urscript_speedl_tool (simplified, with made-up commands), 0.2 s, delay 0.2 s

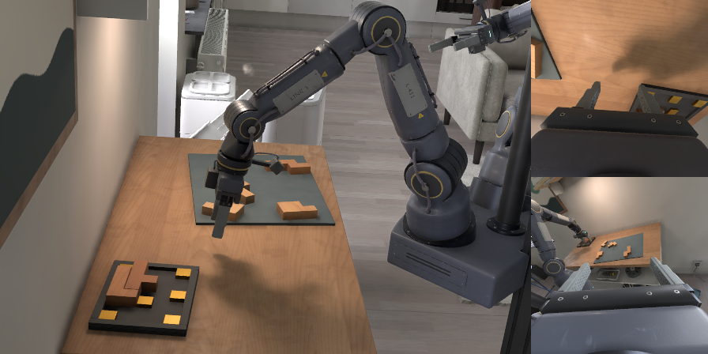R 520 465 2116, -87 27 -40, -33 28 90, 110. L -48 707 1443, -19 98 -2, 9 -1 -100, 68. Base. Camera 1597, 3 38 92, 100 -7 0

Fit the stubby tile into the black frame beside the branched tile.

right: speedl(in_tool([0.000, 0.000, 0.000, 0.00, 0.00, 0.00]), a=5)
right: rq_move(0)
left: speedl(in_tool([0.153, -0.154, -0.037, -0.05, -0.21, -0.10]), a=5)
left: rq_move(96)
set_base([0.000, 0.000, 0.00])
